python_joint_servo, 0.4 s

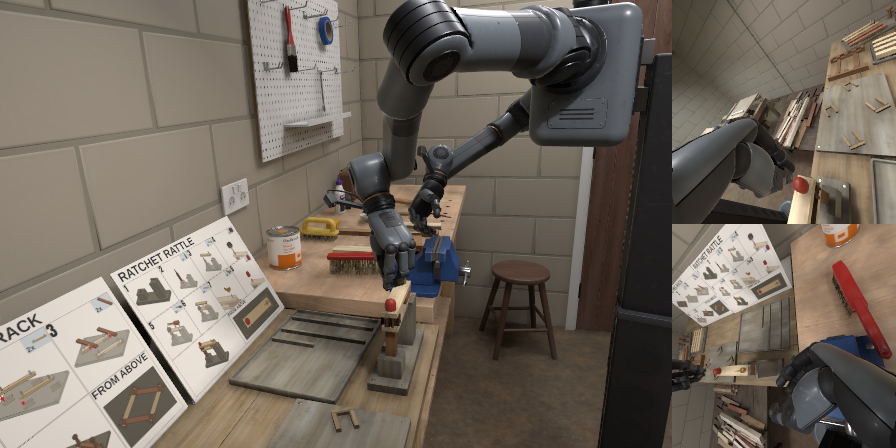R joints 36 54 -70 99 -73 39 -131, 365 30 210, -60 74 -29, 64 23 -73, 23, tips 17 27 123, 25 67 125, 6 67 124, -14 67 121. L joints 59 85 -97 128 83 -89 -157, 322 368 181, -1 1 -100, 83 -56 -1, 0, tips 16 -43 122, 24 -50 124, 6 -49 123, -13 -42 59. Torso joints 916. Base. Camera -36 1103 538, 52 -81 -28, -85 -53 -5
right.servo_j([0.621, 0.944, -1.230, 1.735, -1.278, 0.683, -2.288])
right.gripper.move(0.023)
right.move_thumb(0.017, 0.027, 0.123)
right.move_index(0.025, 0.067, 0.125)
right.move_middle(0.006, 0.067, 0.124)
right.move_ring(-0.014, 0.067, 0.121)
left.servo_j([1.038, 1.484, -1.699, 2.231, 1.441, -1.549, -2.744])
left.gripper.move(0.000)
left.move_thumb(0.016, -0.043, 0.122)
left.move_index(0.024, -0.050, 0.124)
left.move_middle(0.006, -0.049, 0.123)
left.move_ring(-0.013, -0.042, 0.059)
torso.move(0.916)
base.move(0.000, 0.000, 0.000)

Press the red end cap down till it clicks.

right.servo_j([0.619, 0.944, -1.230, 1.734, -1.277, 0.682, -2.291])
right.gripper.move(0.024)
right.move_thumb(0.017, 0.028, 0.123)
right.move_ring(-0.015, 0.068, 0.121)
left.servo_j([1.110, 1.659, -1.632, 2.349, 1.533, -1.644, -2.810])
left.gripper.move(0.053)
left.move_thumb(0.018, -0.010, 0.124)
left.move_index(0.027, -0.082, 0.125)
left.move_middle(0.006, -0.084, 0.124)
left.move_ring(-0.013, -0.041, 0.067)
